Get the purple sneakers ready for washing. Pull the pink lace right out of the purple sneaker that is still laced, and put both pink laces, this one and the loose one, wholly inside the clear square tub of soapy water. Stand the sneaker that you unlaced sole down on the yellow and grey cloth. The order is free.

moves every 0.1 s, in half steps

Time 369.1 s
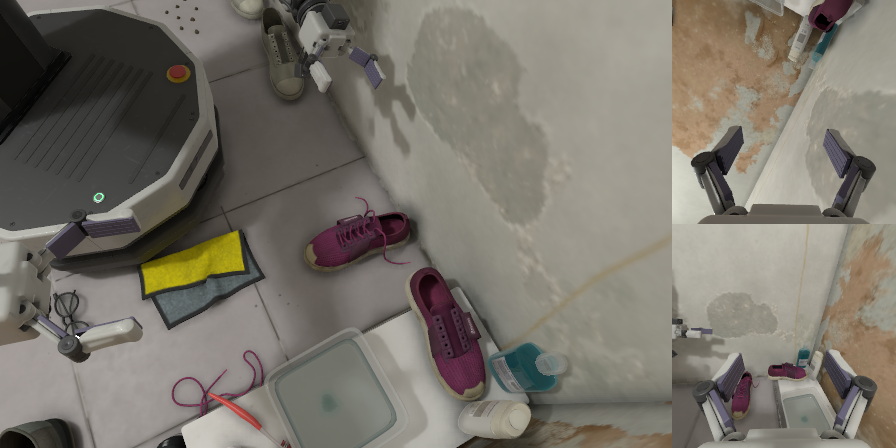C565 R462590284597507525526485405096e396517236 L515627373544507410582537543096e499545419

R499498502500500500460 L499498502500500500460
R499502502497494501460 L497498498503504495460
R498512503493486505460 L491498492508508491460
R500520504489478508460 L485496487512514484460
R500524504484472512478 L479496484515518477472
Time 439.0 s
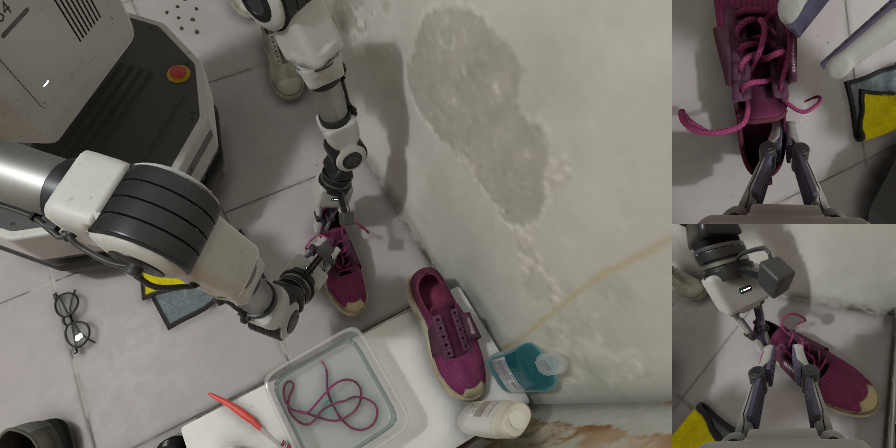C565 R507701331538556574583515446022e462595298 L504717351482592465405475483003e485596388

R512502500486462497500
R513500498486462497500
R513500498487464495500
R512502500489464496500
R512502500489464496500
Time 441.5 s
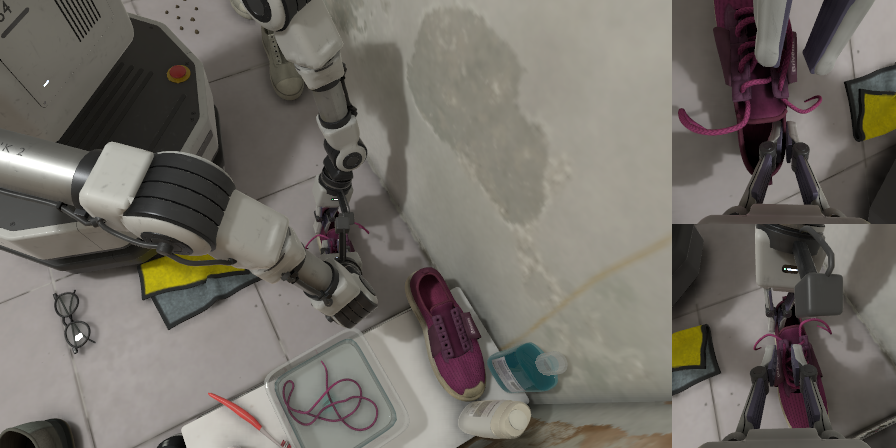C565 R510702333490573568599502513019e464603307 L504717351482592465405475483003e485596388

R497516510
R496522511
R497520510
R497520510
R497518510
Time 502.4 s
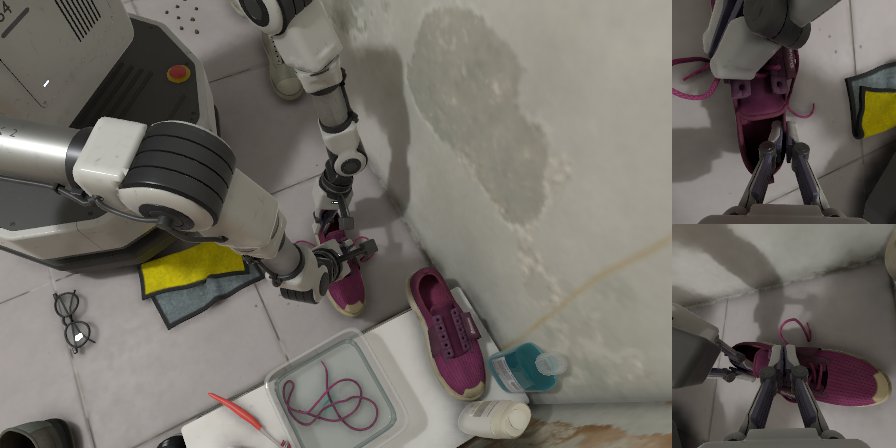C565 R518708335538574555548536420002e465596311 L503718351480593470405474483004e485597387

hold
hold
hold
hold
hold
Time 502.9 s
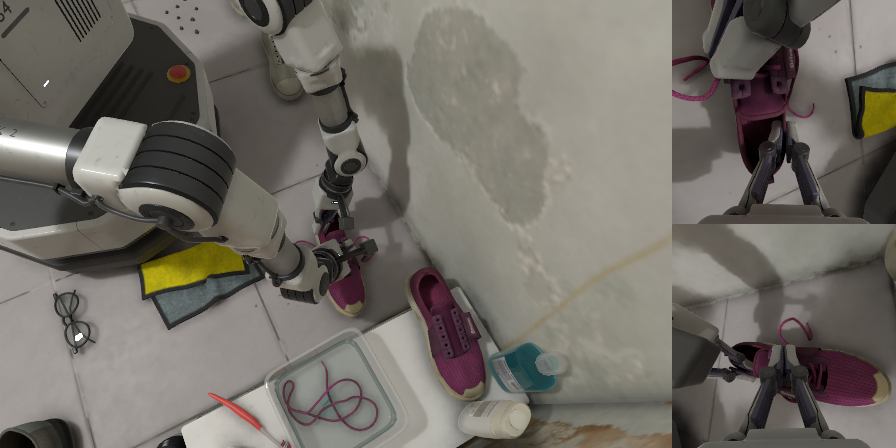C565 R518708335538574555548536420002e465596311 L503718351480593470405474483004e485597387

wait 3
R495492493
R489486487
R487482483
R487484483
hold
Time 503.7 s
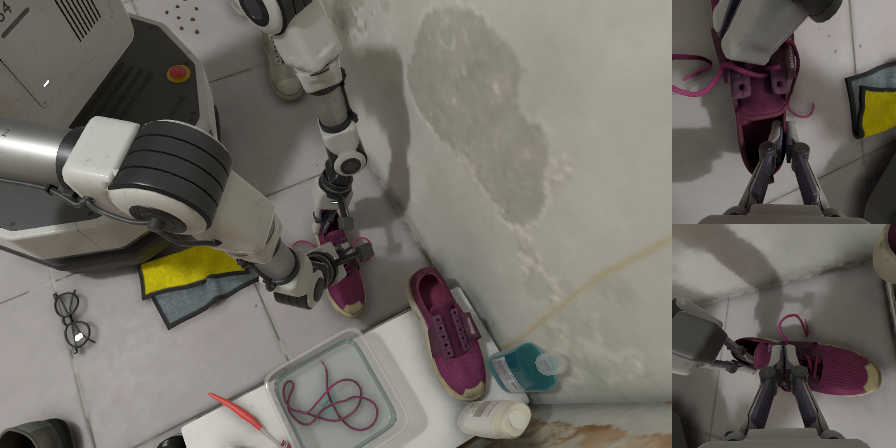C565 R515705332539574555548535419002e464592309 L503718351480593470405474483004e485597387

hold
R498498499
hold
hold
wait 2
R485502489
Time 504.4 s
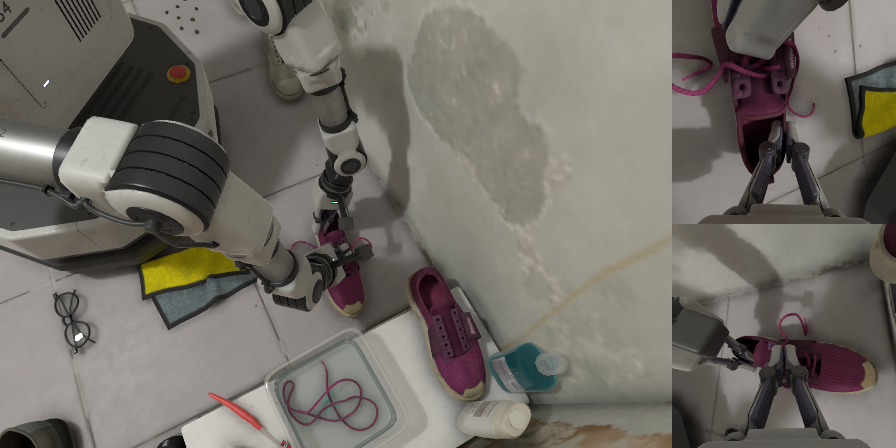C565 R515705331539574555548535420002e464592308 L503718351480593470405474483003e485597387

R473504483
R478502485
hold
hold
hold
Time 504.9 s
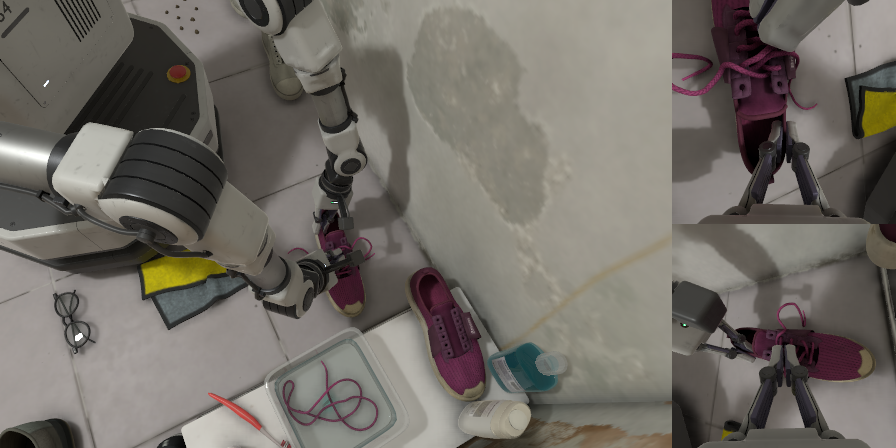C565 R511706329539574555548535420002e464591306 L503718351480593470405474483003e485597387

R500500500500500500520
hold
hold
hold
hold
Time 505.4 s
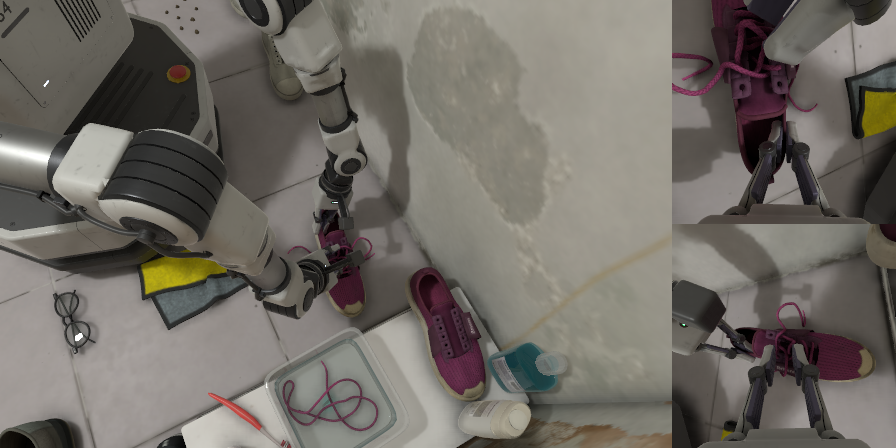C565 R511706329539574556548536420022e464592305 L503718351480593470405474483004e485597387

hold
hold
hold
hold
hold
R502496501
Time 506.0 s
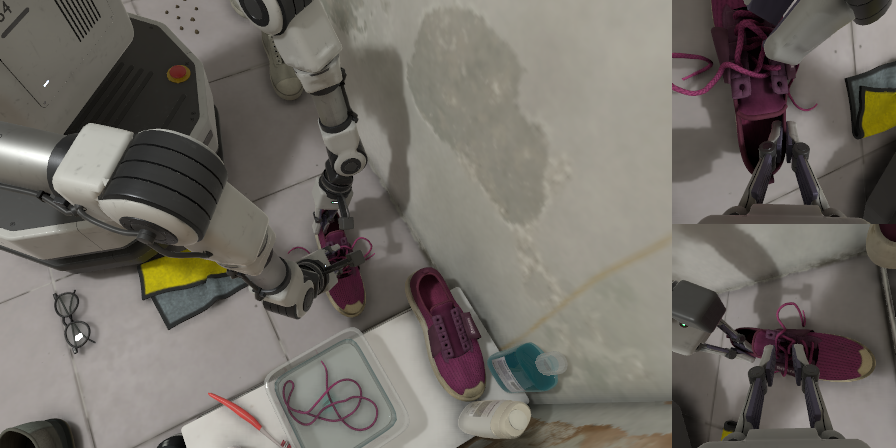C565 R512706329539574555548536420022e464592305 L503718351480593470405474483004e485597387

R512484502
R523472504
R530474508
R528482511
R518490508
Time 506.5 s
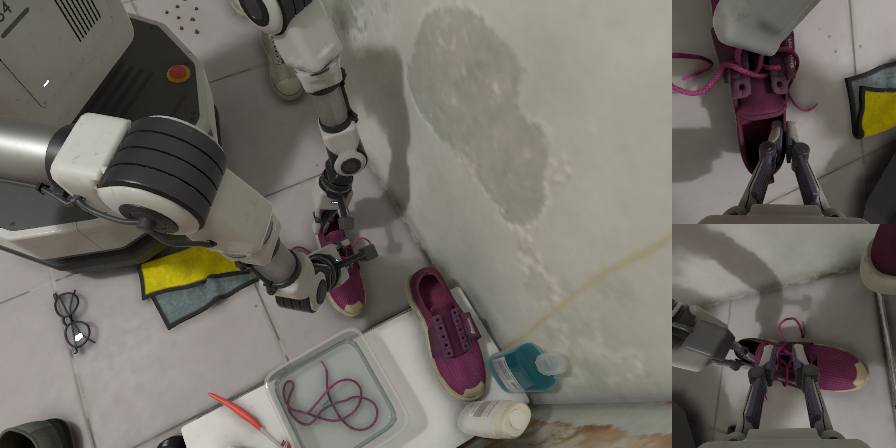C565 R516702330538574555548536420022e464589308 L503718351480593470405474483004e485597387

hold
R500498500
hold
hold
R499500502499494497494
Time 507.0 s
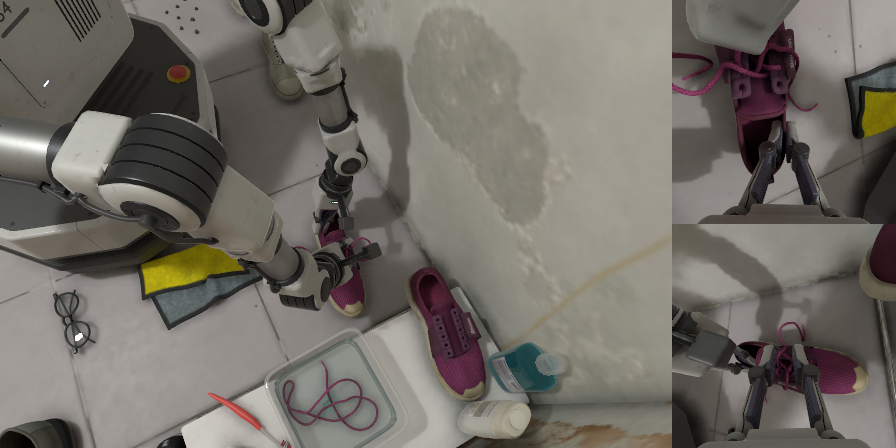C565 R518701331538574556548535420022e464589308 L503718351480593470405474483004e485597387

R499502502498486495500
R502502501499476493500
R502502501500472491500
R501504503501468489500
R501504503501466489500
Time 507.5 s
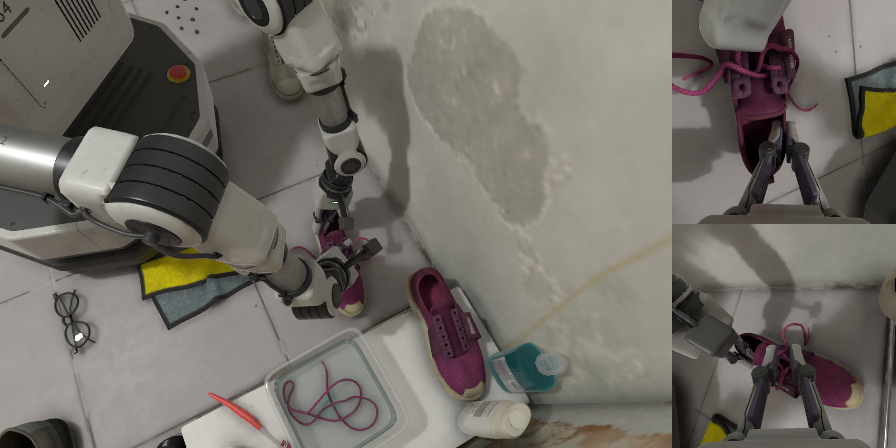C565 R518702331530571564568531434016e464594306 L503718351480593470405474483004e485597387

R501504503499466490500
R499504502499468490500
R499504502501468489500
R499504502501468489500
R499504502500470491500
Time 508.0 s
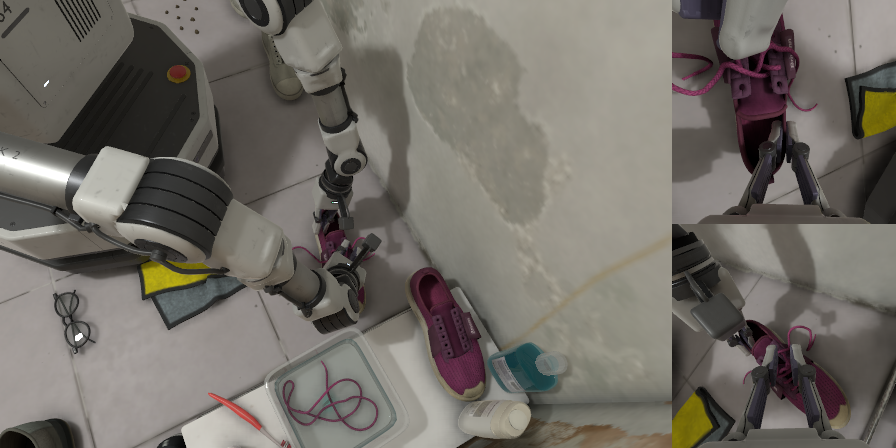C565 R518703332516569571587524457016e464602304 L503718351480593470405474483004e485597387

R499504502499476493500
R501510503500484496500
R501516507
R500522509
R500524509
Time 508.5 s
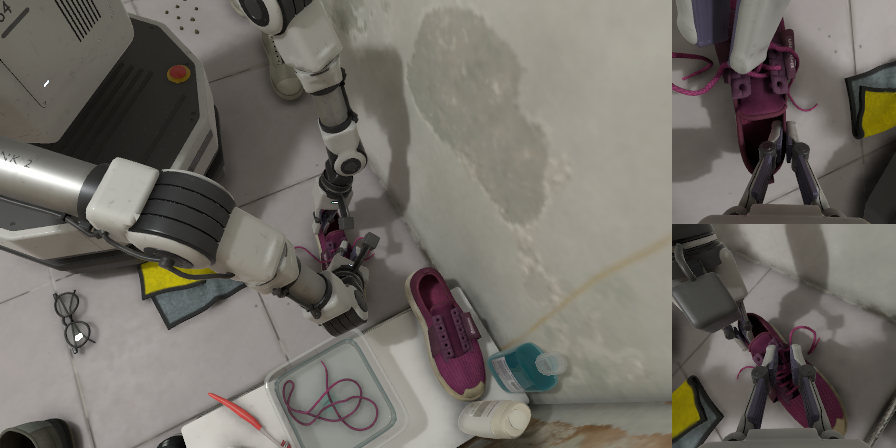C565 R518707333511568572591522466016e463609305 L503718351480593470405474483004e485597387

R499516506
hold
hold
R500498500498500499484
hold
hold
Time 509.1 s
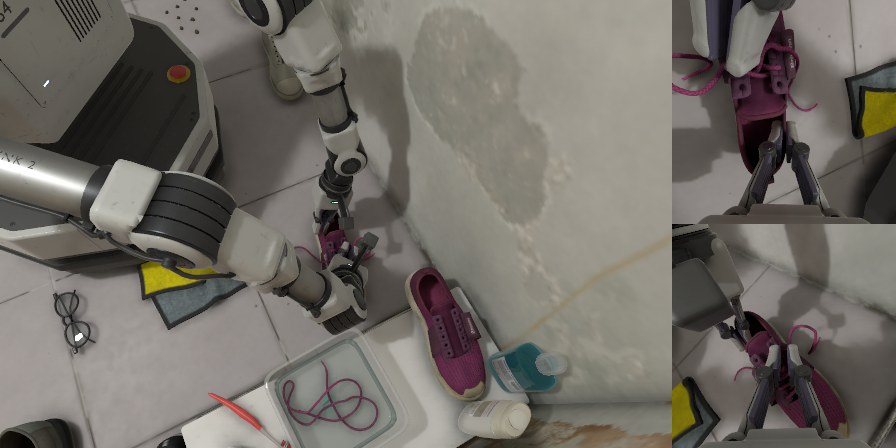C565 R518709333511569572591521466003e463611305 L503718351480593470405474483004e485597387

hold
hold
hold
R496486495
R494474490
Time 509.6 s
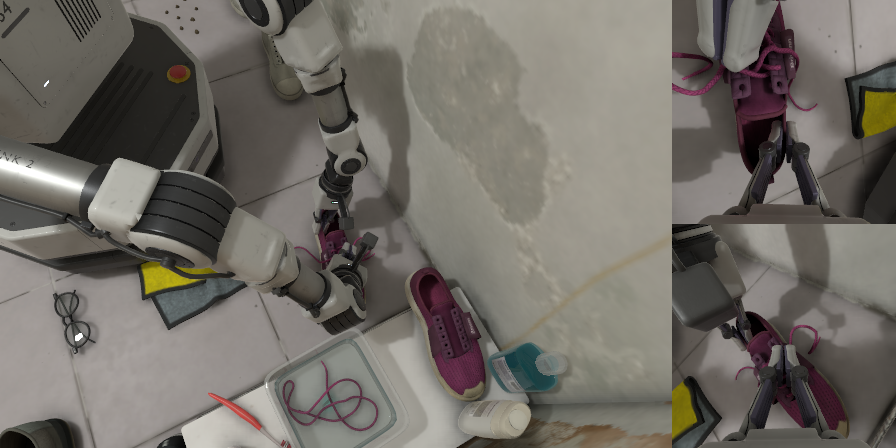C565 R518707333511569572591521465002e463610305 L503718351480593470405474483004e485597387

R493468487
R494470490
R497480494
hold
R498498499
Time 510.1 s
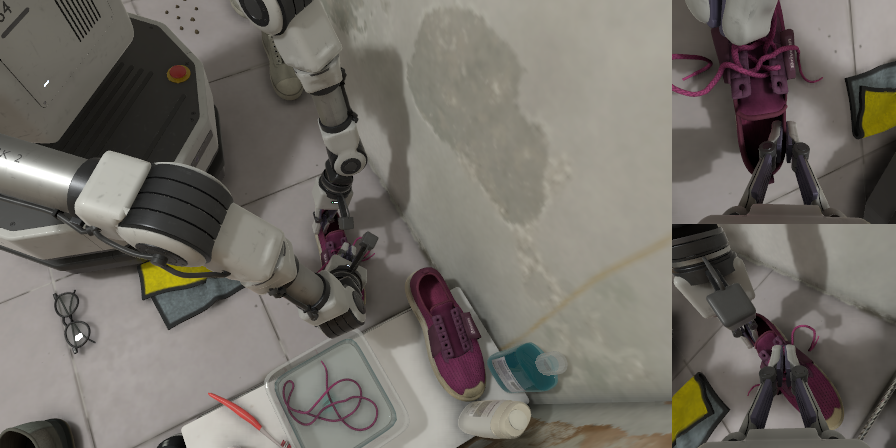C565 R517703331511569572591521466002e463603304 L503718351480593470405474483004e485597387

hold
hold
hold
R489494496
R478490490
R475486488
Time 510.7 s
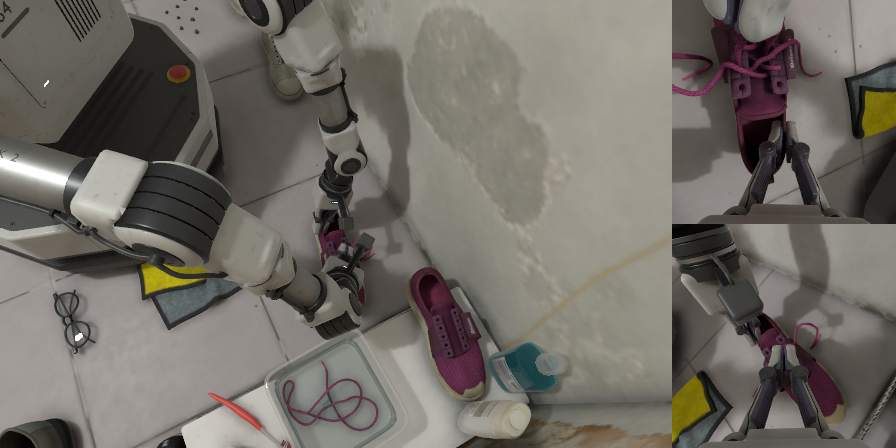C565 R515702330511569572591521465002e463601303 L503718351480593470405474483004e485597387

R477488492
R485492494
hold
hold
hold
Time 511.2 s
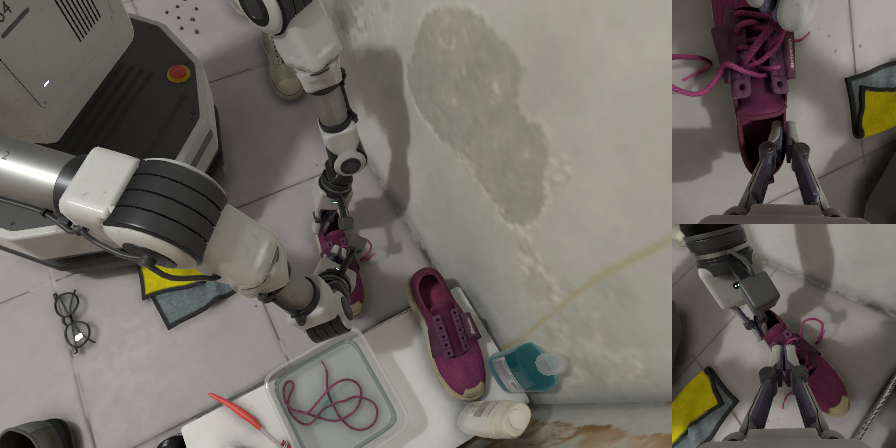C565 R512701329511569572591521465002e463598301 L503718351480593470405474483003e485597387

R497490498
R496484495
hold
R499492497
hold
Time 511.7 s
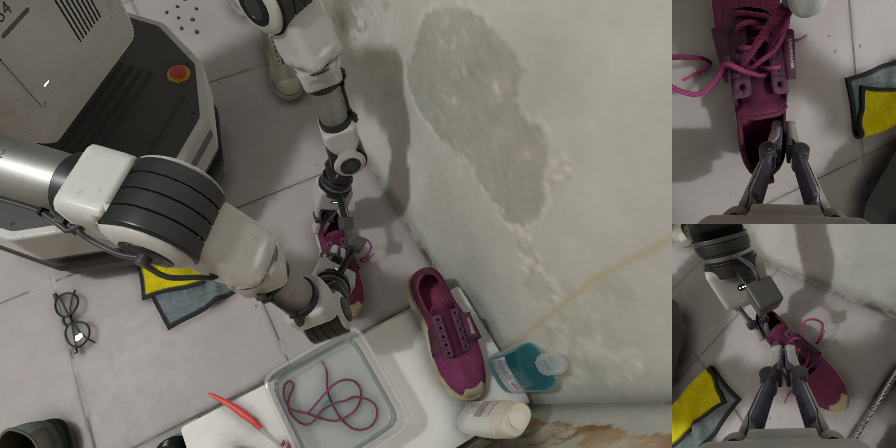C565 R512699328511569572591521465002e463596301 L503718351480593470405474483003e485597387

hold
hold
hold
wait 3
R500498500500500500518
hold
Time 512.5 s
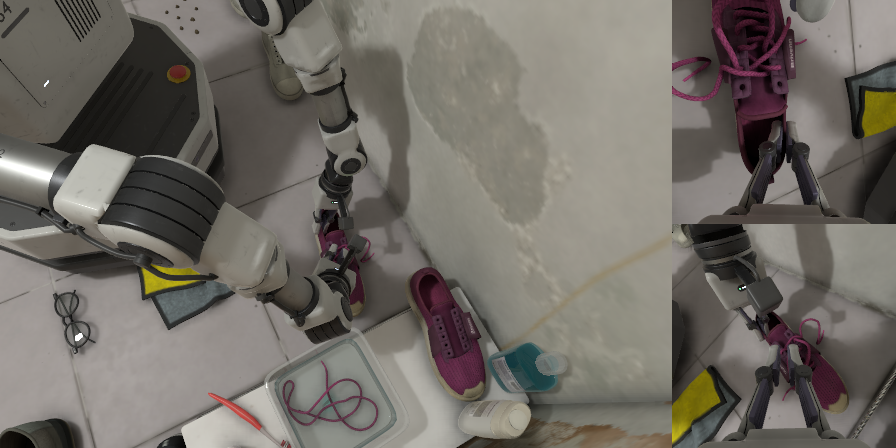C565 R512699328511569572591521465018e463596301 L503718351480593470405474483003e485597387

hold
hold
hold
hold
hold
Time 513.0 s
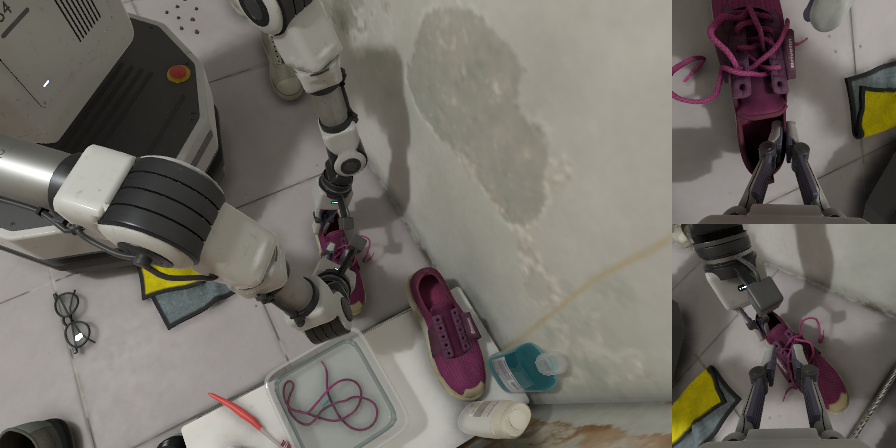C565 R512699328511569572591521465020e463596301 L503718351480593470405474483003e485597387

hold
hold
hold
R510496503
R522494506
R524492507
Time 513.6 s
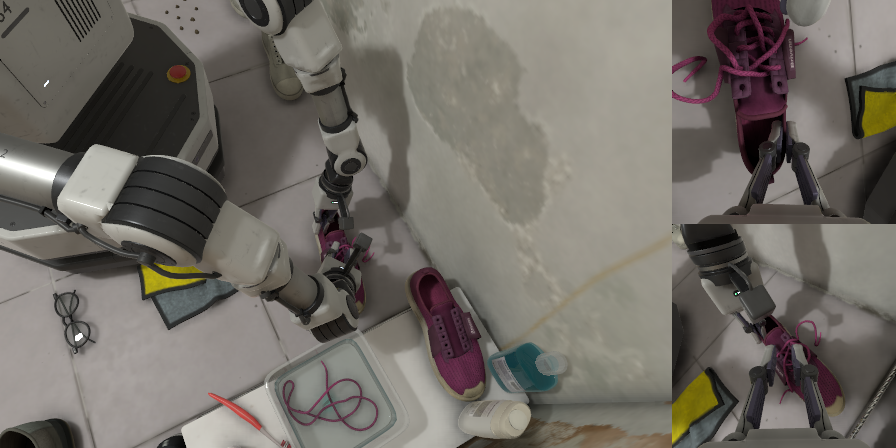C565 R515698329511569572591521466020e463597302 L503718351480593470405474483003e485597387

R519494506
R511496504
hold
hold
hold
R500500500501506503497
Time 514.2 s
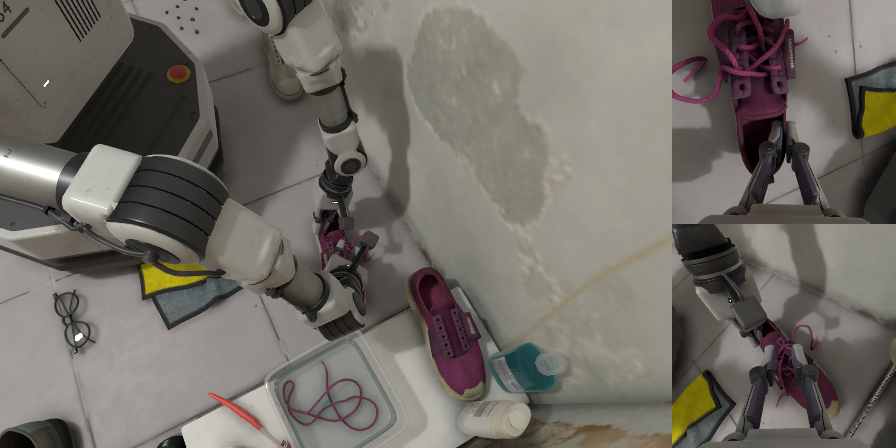C565 R517698329511569572591521466020e463598303 L503718351480593470405474483004e485597387

R502500501501512507500
R502502501500520512497
R501502503501526514500
R501504503502530517500
R502502501502532517500
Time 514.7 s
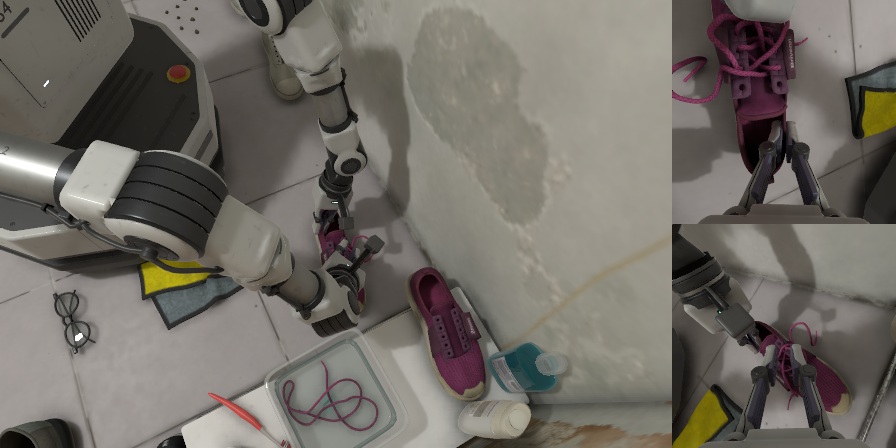C565 R517698330517569570580531450017e463596303 L503718351480593470405474483004e485597387

R502502501501534519500
R502504501501534519500
R503504502501534519500
R503504502501534519500
R501504503501534519500
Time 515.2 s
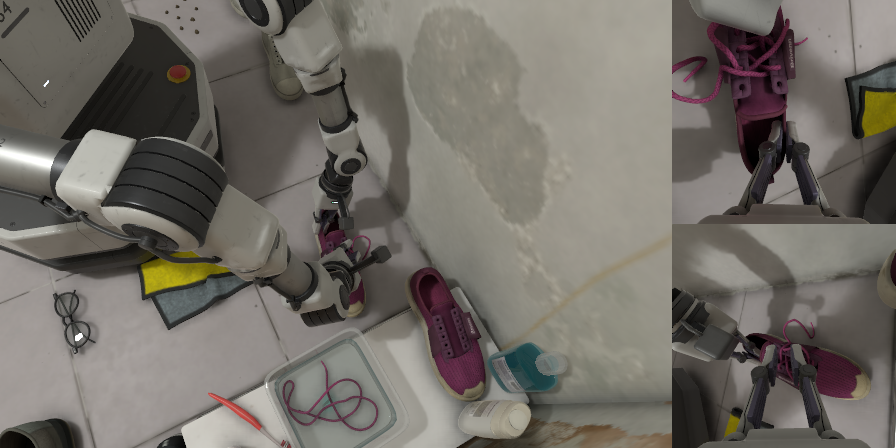C565 R518700330525572564555544429017e464593305 L503718351480593470405474483004e485597387

R502504501501534519500
R502504501503534520500
R502504501503534520500
R501504503501534519500
R502504501501534519500
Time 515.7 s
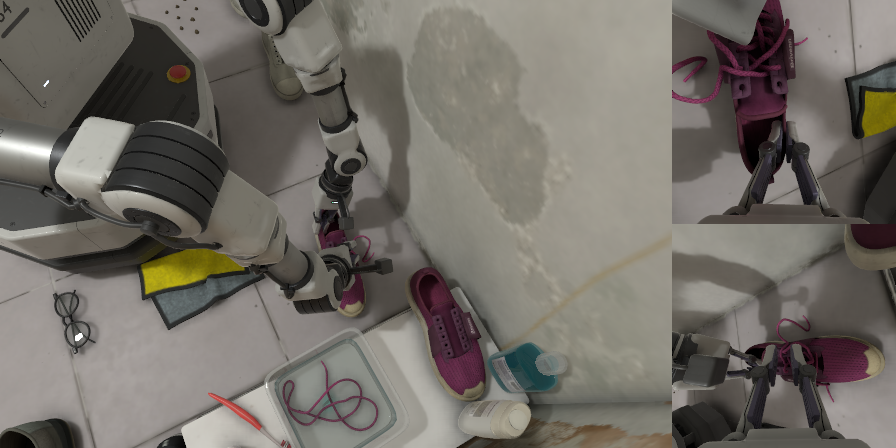C565 R519701330531576557522552418017e464591308 L503718351480593470405474483004e485597387

R502504501501534519500
R502504501501534519500
R501504503501534519500
R501504503500534521500
R502504501501532519500
